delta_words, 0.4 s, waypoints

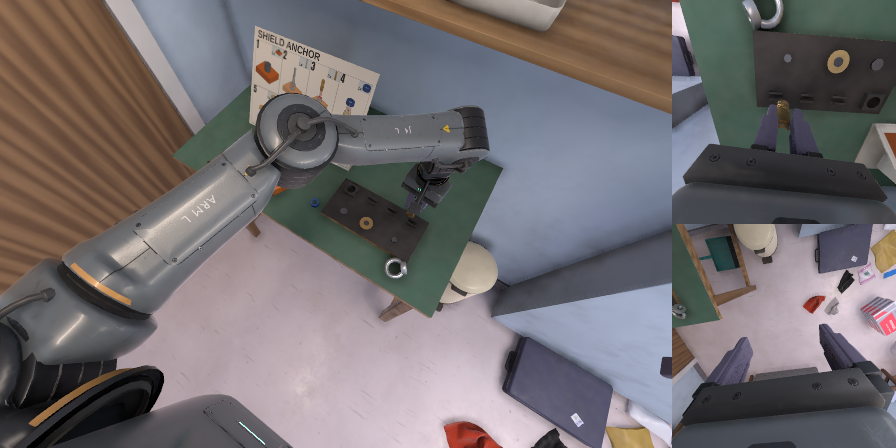R 524 437 -56, 0 100 2, 85 1 -53, 94. L 208 635 340, 1 100 0, -77 0 64, 21. Base. Head 33 66. Camera 770, 0 91 41, 100 0 0

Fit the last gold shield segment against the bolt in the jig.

R right 0 L left 60 up 3 away 28 tipnear 1 cw 25 tipright 1 close 5 B500500500
